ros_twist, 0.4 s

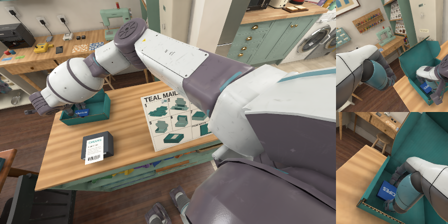R 751 150 30, 0 0 -100, 92 -40 0, 50, tips 21 20 153, 30 90 155, 6 89 155. L 785 296 281, 3 -25 -97, -78 61 -18, 0, tips 15 -53 152, 26 -62 154, 9 -56 78. Base. Head -36 56. Camera 100 -41 646, 45 -33 -83, -58 -81 0

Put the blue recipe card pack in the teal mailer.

right_twist: {linear: {x: -0.001, y: 0.000, z: -0.006}, angular: {x: 0.00, y: 0.00, z: 0.00}}
right_gripper: {position: 0.035}
right_thumb: {thumb_x: 0.000, thumb_y: 0.000, thumb_z: 0.000}
right_index: {index_x: 0.000, index_y: 0.000, index_z: 0.000}
right_middle: {middle_x: 0.000, middle_y: 0.000, middle_z: 0.000}
left_twist: {linear: {x: 0.000, y: 0.000, z: 0.000}, angular: {x: 0.00, y: 0.00, z: 0.00}}
left_gripper: {position: 0.000}
left_thumb: {thumb_x: 0.000, thumb_y: 0.000, thumb_z: 0.000}
left_index: {index_x: 0.000, index_y: 0.000, index_z: 0.000}
left_middle: {middle_x: 0.000, middle_y: 0.000, middle_z: 0.000}
cmd_vel: {linear: {x: 0.000, y: 0.000}, angular: {z: 0.000}}
head: {pan: 0.00, tilt: 0.00}
